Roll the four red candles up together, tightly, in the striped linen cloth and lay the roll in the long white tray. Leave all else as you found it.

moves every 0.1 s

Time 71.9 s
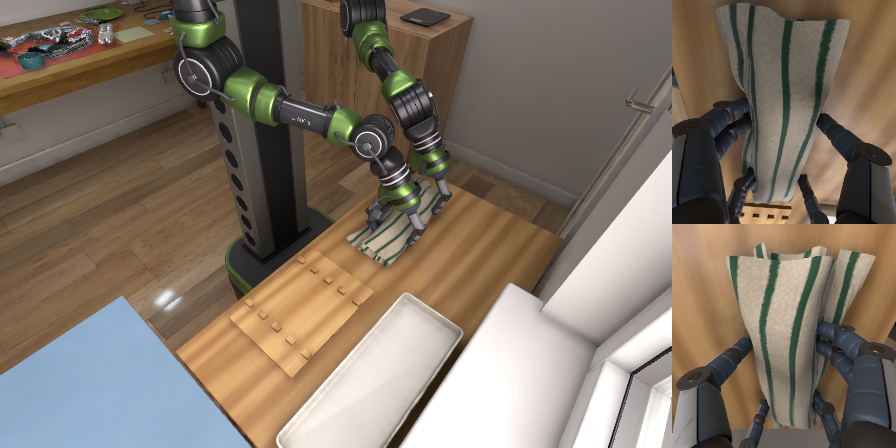C546 R535651386503600504420500560071t500455645i512544647m488544647e441576425 L554651412497600494580499440072t500545646i512456647m488456647e519576506

R493480491499500501500t500489500i500510500m500511500 L506481510502500499500t500510500i500489500m500489500
R489481484497500502500i500510500 L511481515503500498500t500509500
R486485479496500503500t500492500 L515486521504500497500
R485490476496500503500 L517490523504500497500
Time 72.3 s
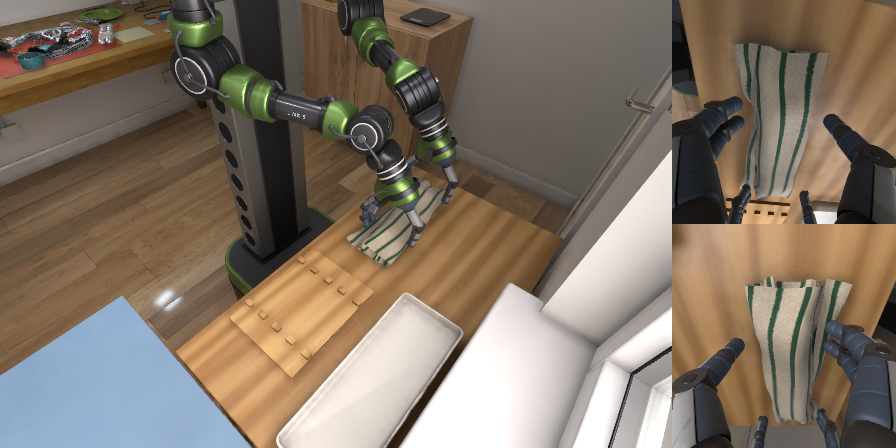C546 R531645381501600502420500560090t500446646i512553647m488553647e439576426 L558645417499600498580500440090t500554646i512447647m488447647e518576509

R486495478 L516496522
R487500481 L514500519
R491502488 L508502513
R495501494
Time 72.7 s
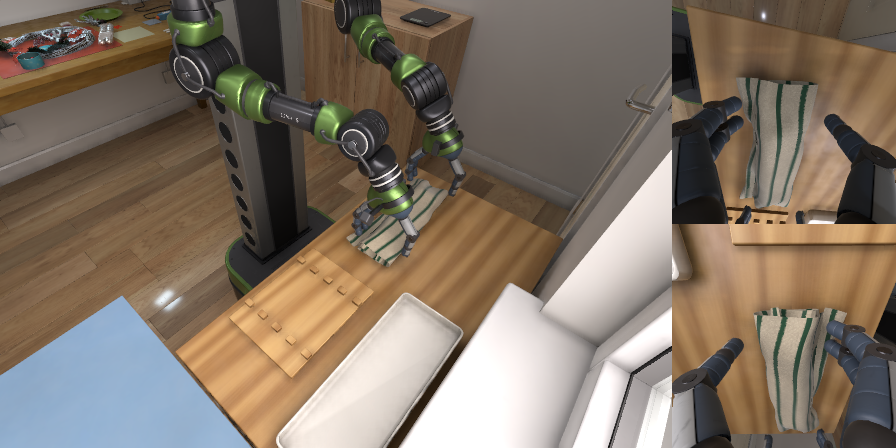C546 R527644375499600500420499560091t500445646i512554647m488553647e438576427 L563645422500600500580500440091t500555646i512447647m488447647e517576512

L501499502
L500499501
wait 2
R499509501i500499500 L499509501
R498518500500500499500 L499518502
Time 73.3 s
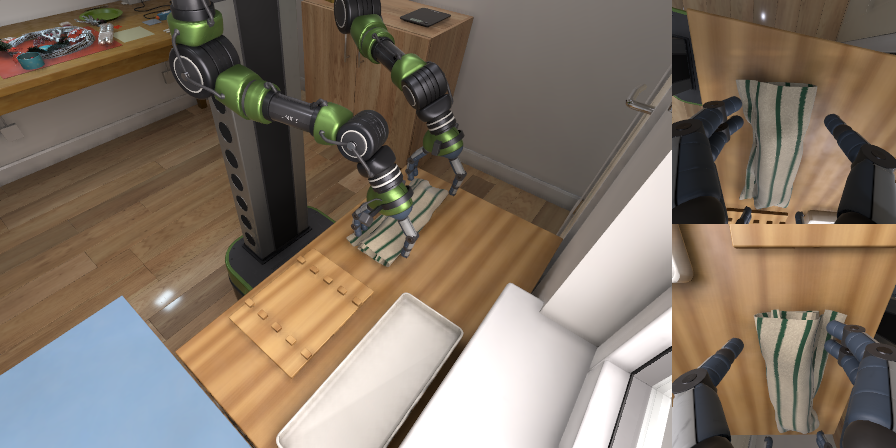C546 R527645375499600500420499560091t500445646i512554647m488553647e439576427 L563645423500600500580500440091t500555646i512446647m488447647e516576512

R497523500 L499523502
R498520500 L499521502501500500500
R498513500 L499513502
L499506501
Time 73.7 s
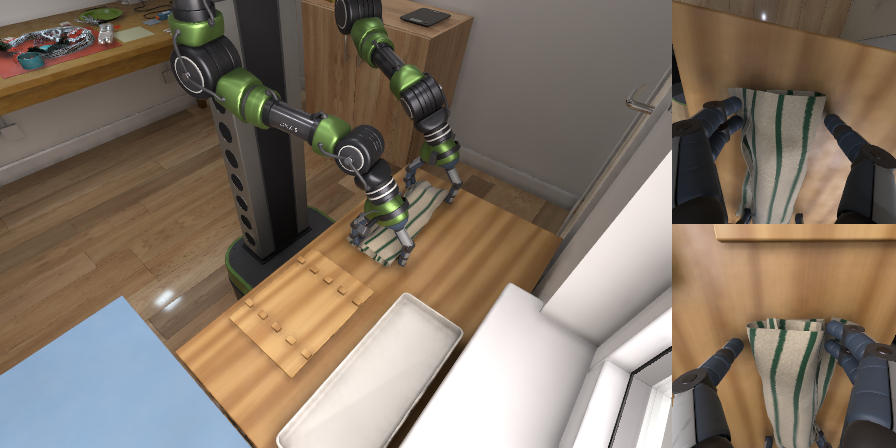C546 R526652375500600500420500560091t500445646i512553647m488553647e439576426 L563652423500600500580500440091t500555646i512446647m488446647e517576511

hold
Rt500504500i500496500m500496500 Lt500496500i500504500m500504500
Rt500505500i500495500m500495500 Lt500495500i500505500m500505500
R500501501i500495500 Lt500495500i500505500m500505500
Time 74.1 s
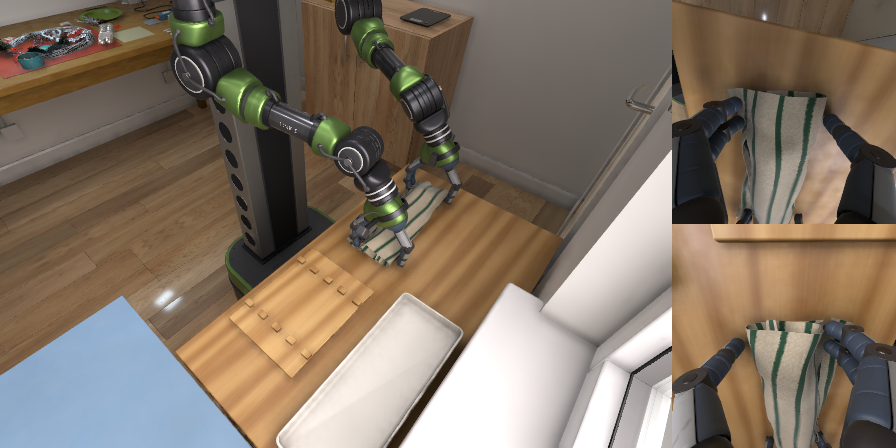C546 R526653375500600500420500560087t500448646i512551646m488552647e439576426 L563653423500600501580501440087t500552646i512448646m488449647e517576511

Rt500505500i500495500m500495500 Lt500495500i500506500m500505500
Rt500505500i500495500m500495500 Lt500495500i500506500m500505500
Rt500505500i500494500m500495500 Lt500495500i500506500m500505500
R500500500t500505500i500494500m500495500 Lt500495500i500506500m500505500
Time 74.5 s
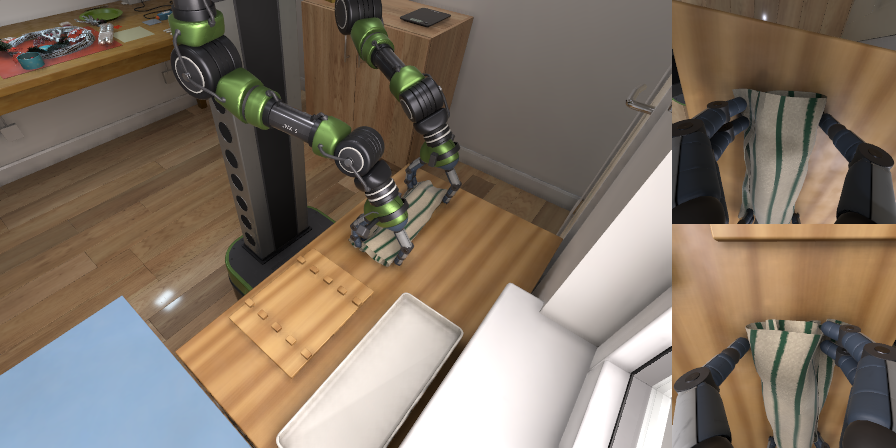C546 R526653375500600500420499560077t500453646i512547646m488548646e439576426 L563653423500600501580501440077t500546646i512452646m488454647e517576511

Rt500505500i500494500m500495500 Lt500495500i500506501m500505500
Rt500505500i500494500m500494500 Lt500495500i500506501m500505500
Rt500505500i500494500m500495500 Lt500495500i500506501m500505500
Rt500505500i500495501m500494501 Lt500495500m500505500
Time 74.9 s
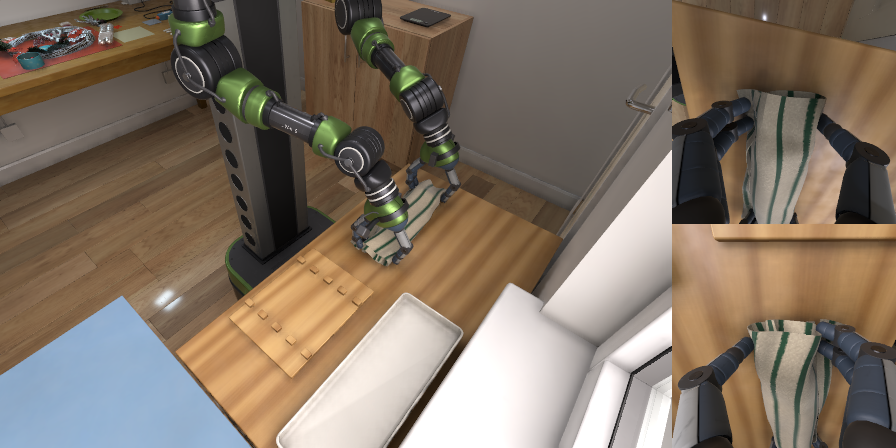C546 R526653375500600500420499560066t500459646i512542646m488543646e439576426 L563653423500600501580501440066t500541646i512456647m488459647e517576511

Rt500505500i500495501 Lt500495500i500505500m500505500
Rt500505500i500495500m500495500 Lt500495500i500505500m500505500
Rt500505500i500495500m500495500 Lt500495500i500505500m500505500
Rt500505500i500495500m500495500 Lt500495500i500505500m500505500
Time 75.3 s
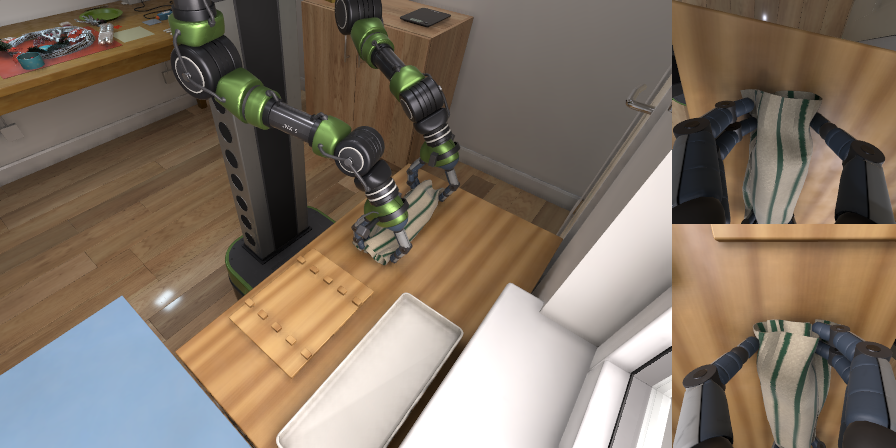C546 R526653375500600500420499560056t500465646i512537646m488539647e439576426 L563653423500600501580501440056t500535646i512460646m488464647e517576511

Rt500505500i500495500m500495500 Lt500495500i500505500m500505500
Rt500505500i500495500m500495500 Lt500495500i500505500m500505500
Rt500505500i500495500m500495500 Lt500495500i500505500m500505500
Rt500505500i500495500m500495500 Lt500495500i500505500m500505500
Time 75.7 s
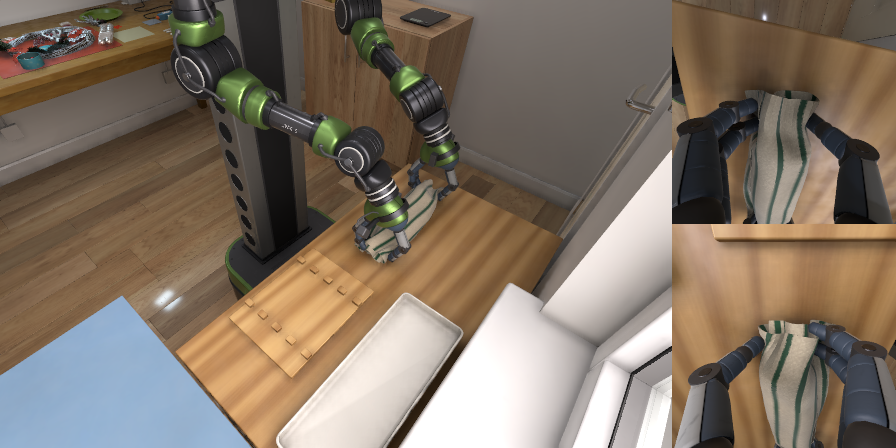C546 R526653375500600500420500560047t500470646i512533646m488535647e439576426 L563653423500600501580501440046t500529646i512464646m488469647e517576511

Rt500505500i500495500m500495500 Lt500495500i500505501m500505500
Rt500505500i500495500m500495500 Lt500495500m500505500
Rt500505500i500495500m500495500 Lt500495500i500505501m500505500
Rt500505500i500495500m500495500 Lt500495500i500505500m500506500
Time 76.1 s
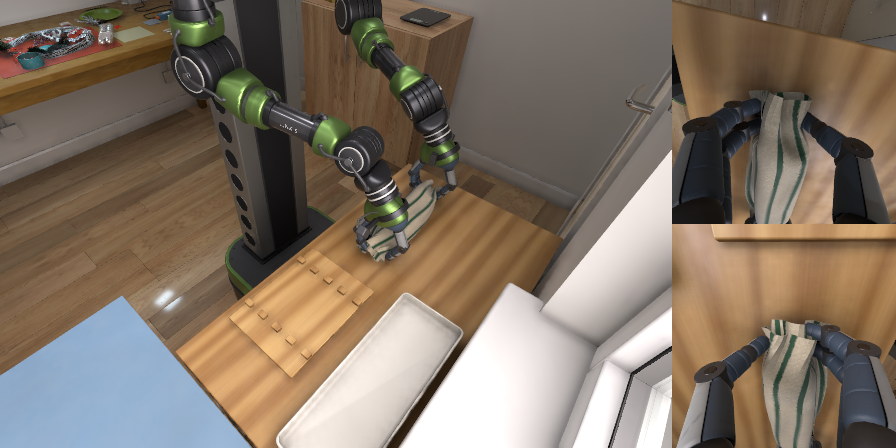C546 R526653375500600500420500560036t500476646i512528646m488531647e439576426 L563653423500600501580501440036t500524646i512468647m488473647e517576511

Rt500505500i500495500m500495500 Lt500495500i500505500m500506500
Rt500505500i500496500m500495500 Lt500495500i500505500m500506500
Rt500505500i500496500m500495500 Lt500495500i500505500m500506500
Rt500506500i500496500m500495500 Lt500495500i500505500m500506499
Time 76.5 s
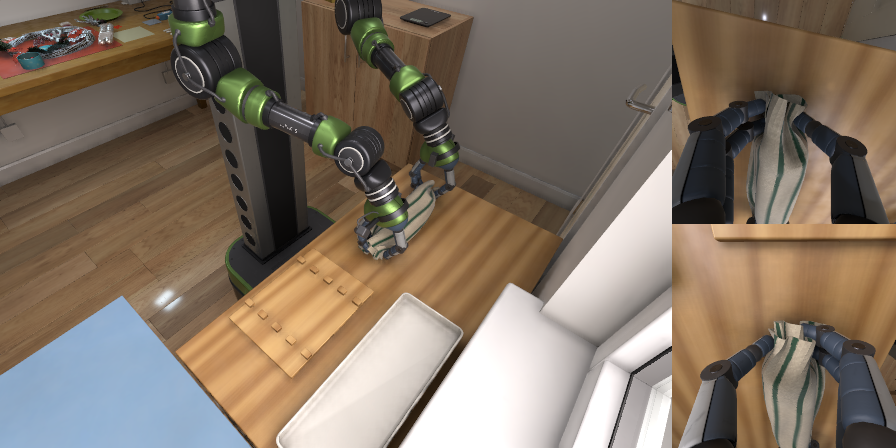C546 R526653375500600500420500560026t500482646i512523646m488527647e439576426 L563653423500600501580501440026t500518646i512473646m488478647e517576511

Rt500506500i500496500m500495500 Lt500495500i500505500m500507499
Rt500506500i500496500m500495500 Lt500494500i500505500m500507499
Rt500506500i500496501m500495500 Lt500494500
Rt500506500i500496501m500495500 Lt500494500i500504501m500506500
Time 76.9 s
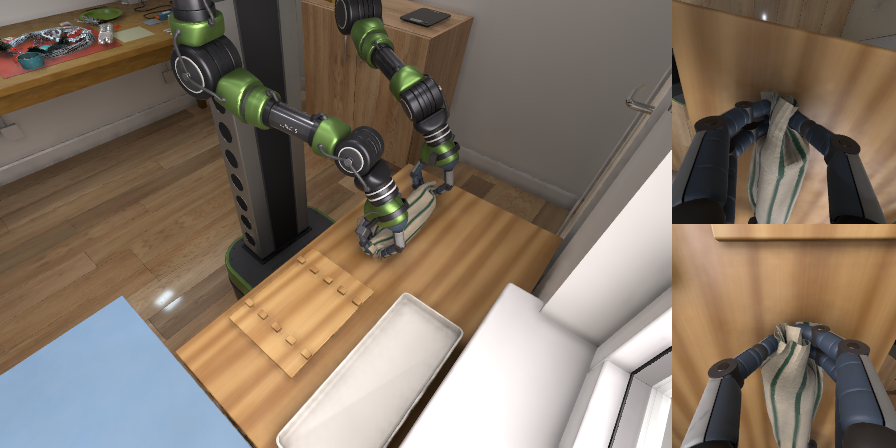C546 R526653375500600500420500560015t500488646i512518646m488524647e439576426 L563653423500600501580500440015t500512646i512479646m488482647e517576511

Rt500506500i500496500m500495500 Lt500494500i500504501m500506500
Rt500506500i500495500m500495500 Lt500494499i500504500
Rt500506500i500495500m500494500 Lt500493499i500505500m500507499
Rt500506499i500495500 Lt500493499i500505500m500503499
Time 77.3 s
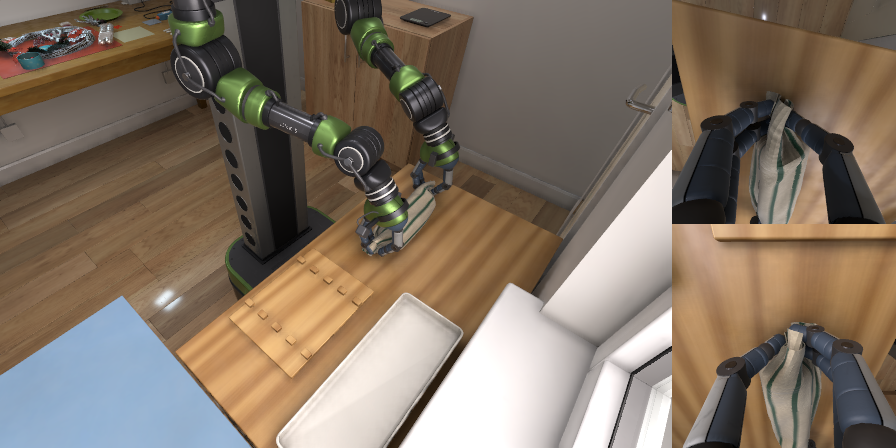C546 R526652375500600500420500560005t500495646i512513647m488520647e439576426 L563652423500600501580500440006t500507646i512483647m488485648e517576511

Ri500495500m500494500 Li500505500
Ri500494500m500494500 Lt500499499i500505500
Rt500502499i500494499m500498499 Li500506500
Ri500493499 Li500506500
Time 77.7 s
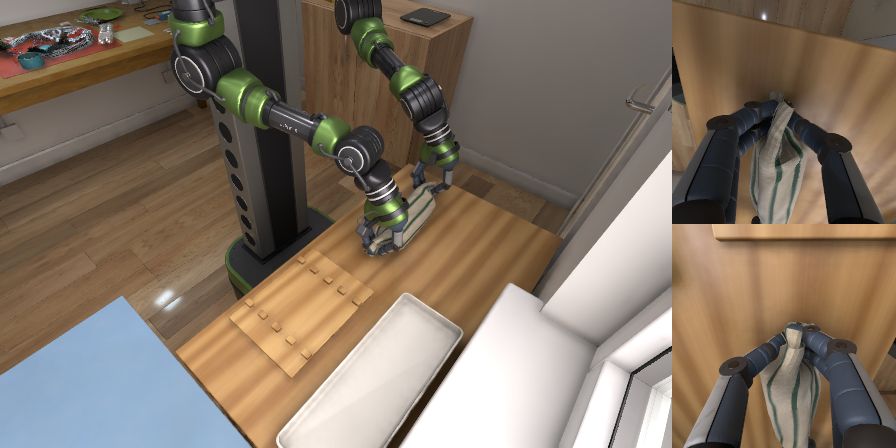C546 R526652375500600500420500560002t500495647i512511648m488518647e439576426 L563652423500600501580500440005t500507646i512487647m488484648e517576511

Rt500507497i500494498m500494498 Li500506499
Rt500515492i500489495m500488496 Lt500493497i500504498m500506498
Rt500522487i500483492m500483494 Lt500485493i500510496m500512496
Rt500523486i500482491m500483493 Lt500478488i500515493m500518493
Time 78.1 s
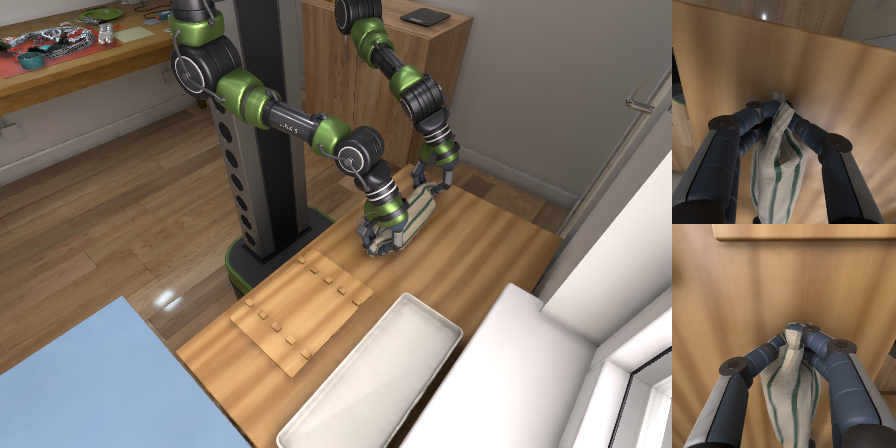C546 R527652375500600500420500560000t500497646i512510647m488514646e439576426 L563652423500600501580500440002t500506646i512488647m488486647e517576511

Lt500478487i500517492m500519492
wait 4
R499501501
hold
hold
hold
L499501501
hold
hold
L500501501
R499501501
hold
hold
R500501501
hold
L499501500
hold
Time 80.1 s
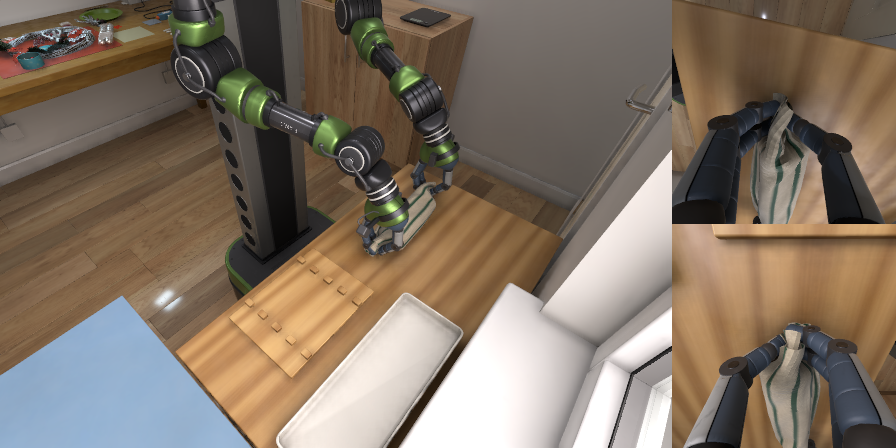C546 R527653375500600500420500560000t500497645i512510647m488514646e439576426 L563653423500600501580500440001t500505645i512488646m488486647e517576511

Rm500485494
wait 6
R500501502
hold
hold
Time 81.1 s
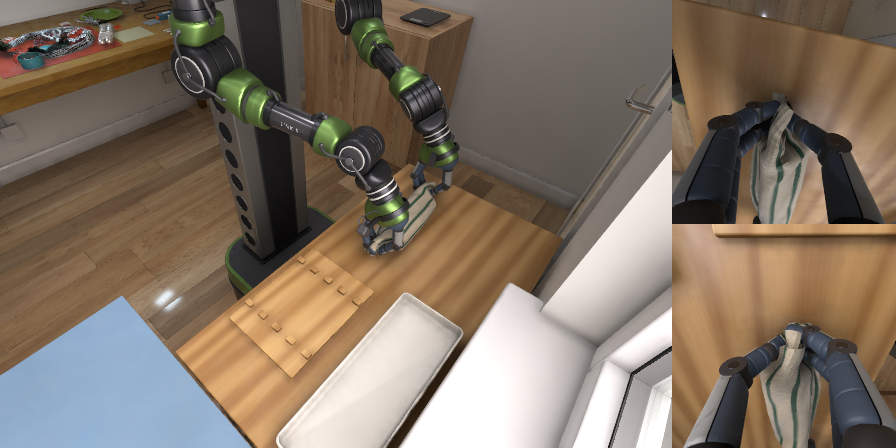C546 R527653375500600500420500560000t500497645i512510647m488514646e439576426 L562653423500600501580500440001t500505645i512488646m488486647e517576511

L499501500
hold
hold
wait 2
R500497501 L500497500
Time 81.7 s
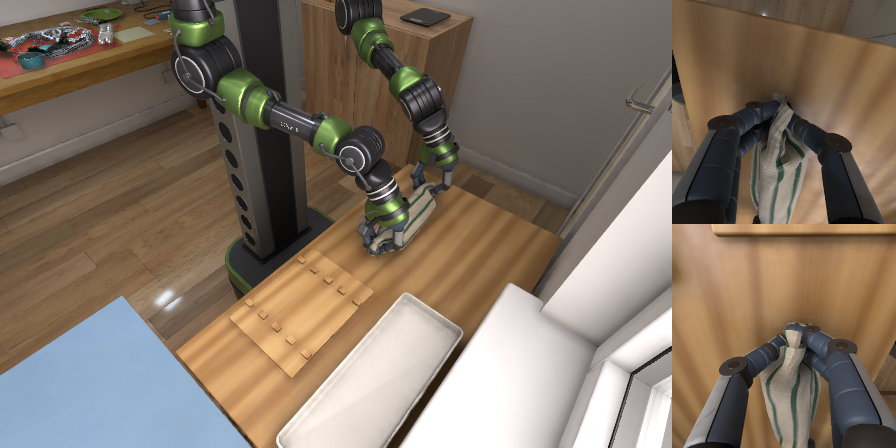C546 R527653375500600500420500560000t500498645i512510647m488514646e439576426 L562653423500600501580500440001t500505645i512488646m488486647e517576511

R500492501500501500500 L500491500499501500500
R500486500499503500500t500520488 L500483500i500517493
R501480500499504500500 L501476499500502500500
R501475499499504500500 L502470496500502500500
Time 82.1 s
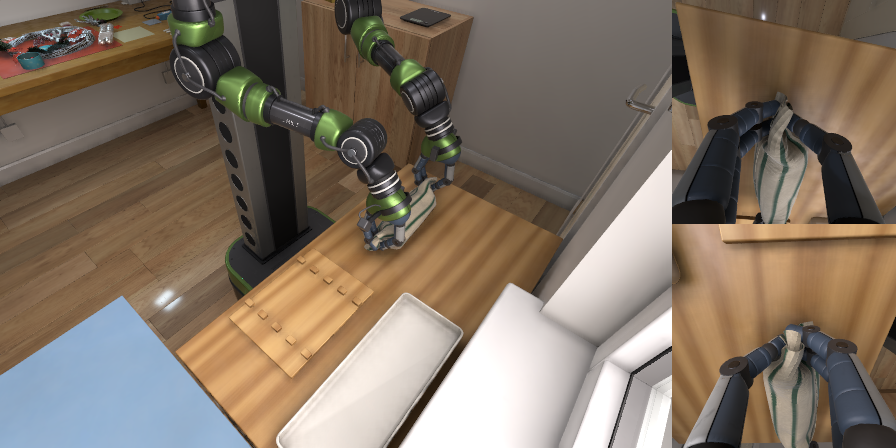C546 R527648375500600500422500563000t500498645i512510647m488513646e439576426 L563647422500600500579500439000t500505645i512488646m488487647e517576512

R503471497500505500500 L505465491500502500500
R505468491500507500500 L509465484500503500500
R508468485500509500500 L513469477500504500500
R510472478499512501500 L517477470500504500500
